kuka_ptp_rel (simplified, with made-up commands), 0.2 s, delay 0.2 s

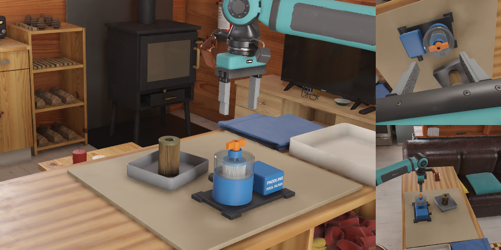R joints -9 -3 88 0 95 27, 607 89 248, 0 0 -100, 31 95 0, 76. Camera 60 1127 584, 52 -79 -31, -83 -56 4

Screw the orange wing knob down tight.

END
